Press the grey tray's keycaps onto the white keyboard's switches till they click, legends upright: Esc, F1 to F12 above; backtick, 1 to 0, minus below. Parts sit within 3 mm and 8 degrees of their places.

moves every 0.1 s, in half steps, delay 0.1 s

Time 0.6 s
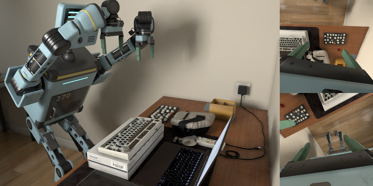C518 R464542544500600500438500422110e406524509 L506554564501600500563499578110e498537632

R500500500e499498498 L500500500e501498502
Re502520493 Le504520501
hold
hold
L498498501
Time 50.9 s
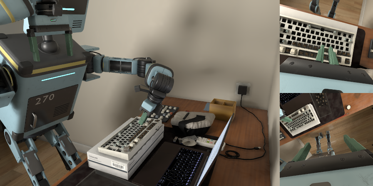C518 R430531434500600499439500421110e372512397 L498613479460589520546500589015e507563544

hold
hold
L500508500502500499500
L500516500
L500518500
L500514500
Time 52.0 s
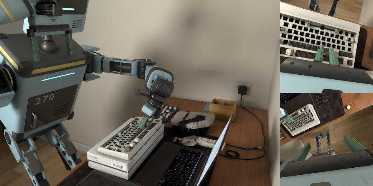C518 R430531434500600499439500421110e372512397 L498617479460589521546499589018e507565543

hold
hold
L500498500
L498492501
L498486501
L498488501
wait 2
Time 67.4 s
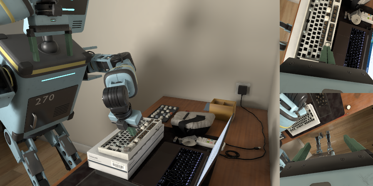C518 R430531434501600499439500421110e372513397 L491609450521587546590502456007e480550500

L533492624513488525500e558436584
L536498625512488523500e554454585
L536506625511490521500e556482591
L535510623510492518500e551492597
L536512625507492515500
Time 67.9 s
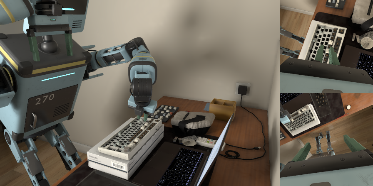C518 R430531434501600499439500421110e372513397 L501609484498583556591525466019e496537523

L533514624504492511500
L533518624500494506500
L535522623497496503500
L534524621496498499500
L534530621492498494500
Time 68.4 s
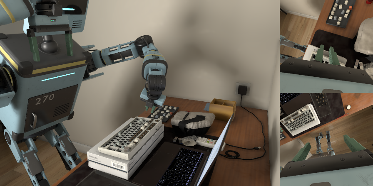C518 R430531434501600499439500421110e372513397 L510613517489582556590532471019e506537554

L534532621489498491500
L531538618486498490500e484542647
L531548616483500487500e470568656
L529554613480500484500e454568646
L524554589479500482500e448556621
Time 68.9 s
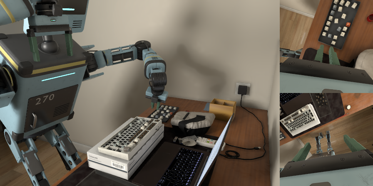C518 R430531434501600499439500421110e372513397 L519624550497590544593519468019e503546592

Re500502500 L517552564481500481500e450548591
L511544539484500484500e459536560
L505534521487500487500
L503524509
L501516504
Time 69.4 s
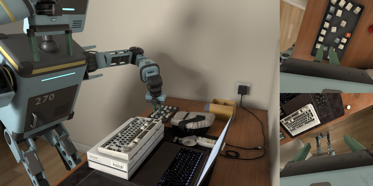C518 R430531434501600499439500421110e372513397 L523636562510595529594500466019e492558615

hold
L500504500
hold
hold
hold
L501502502497500499500
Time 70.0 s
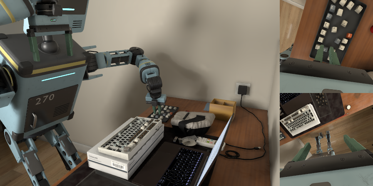C518 R430531434500600499439500421110e372513397 L523638563510595529594500466019e492558615

L501506504497502499500
L501510502
L500514500
L500514500
L500514500
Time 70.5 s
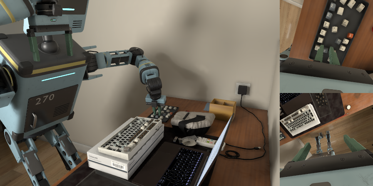C518 R430531434500600499439500421110e372513397 L523640563511595528594500465019e491559615

L500510500
L500506500
hold
hold
L500500500500500500497
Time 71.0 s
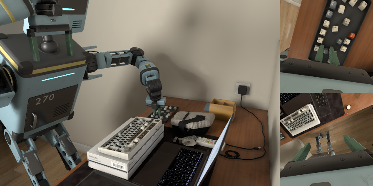C518 R430531434500600499439500421110e372513397 L523642563511595528594499466019e492559614

hold
L500500500500500500497
hold
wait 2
L500490500
L499478496500502500500
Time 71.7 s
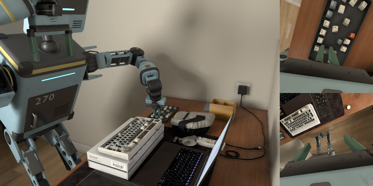C518 R430531434500600499439500421110e372513397 L523642563511595528594499465016e492559614

L497464484498518507500
L496454470496538514500
L493446448496558518500
L488442426494570521500
L485446412492576522500
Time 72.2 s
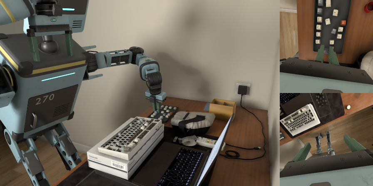C518 R430531434500600499439500421110e372513397 L521630554509597522577507436016e492557614

L483454406490578520500
L482460403489578516500
L482466401490578514500
L479470399489578512500
L479472399489578510500e526480434
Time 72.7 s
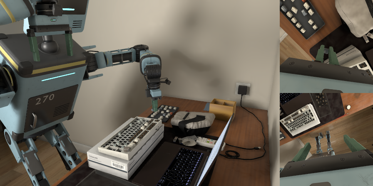C518 R430531434500600499439500421110e372513397 L516618525504600508505507400016e502551597

L477474400488578508500e524480433
L476474396485578507500e521482430
L474478397485580505500e518488429
L475480399486580503500e515492432
L473482399485578501500e512494429
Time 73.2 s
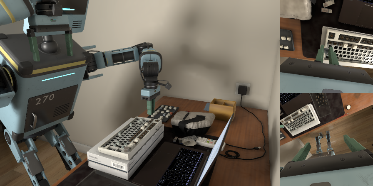C518 R430531434501600499439500421110e372513397 L509612500500600496441496419016e507547582

L472486398482578497500
L470488398482578496500
L471490400483578493500
L471496400482578491500
L472502404480576490500e497510434
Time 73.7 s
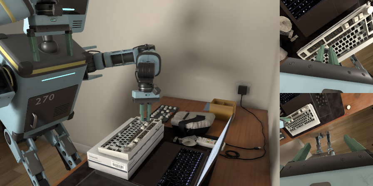C518 R430531434500600499439500421110e372513397 L500608470495598482401492488016e509549557

L473508420480574490500
L480512439481568487500
L487516460485556488500
L492516477489540491500
L496514489492522494500
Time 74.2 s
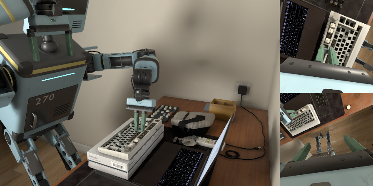C518 R430531434500600499439500421110e372513397 L495611455491596472409503542016e508552548

L499510496
L500506500
L500504500
hold
hold
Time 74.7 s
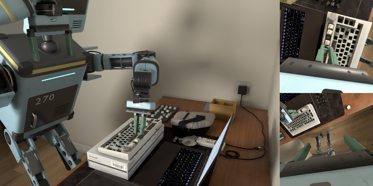C518 R430531434500600499439500421110e372513397 L495613454491595470412506547016e508554548

hold
L500510500
L498518501
L500518500
L500514500
L500510500
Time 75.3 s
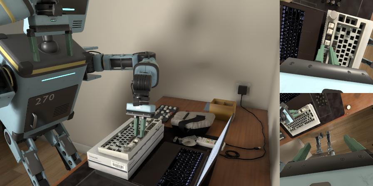C518 R430531434500600499439500421110e372513397 L495616454491595470412506547016e508556547

L500508500500500500503
hold
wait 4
L500498500
L501490502
L501482504
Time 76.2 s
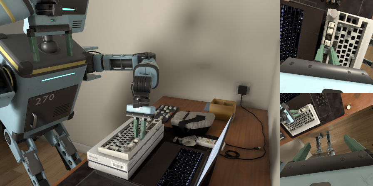C518 R430531434500600499439500421110e372513397 L495618454491595470412506547019e508557547

L499486503
hold
L500500500
hold
L500500500500500500481
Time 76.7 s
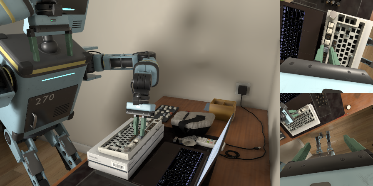C518 R430531434500600499439500421110e372513397 L495615455491595470412506547019e508555548

hold
hold
hold
hold
L500506500
L500512500
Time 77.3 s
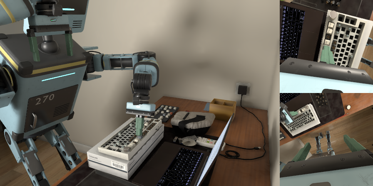C518 R430531434500600499439500421110e372513397 L495615455491595470412506547000e508555548

L500518500
L501522497
L501526497
L501532497e499508492
L501532497
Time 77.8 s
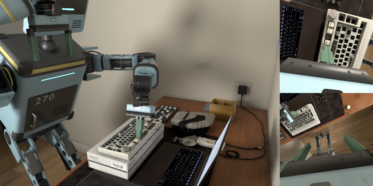C518 R429531435501600499439500421110e372513397 L495617455491595469412507547000e508556548

hold
hold
hold
L499506498
L499484498
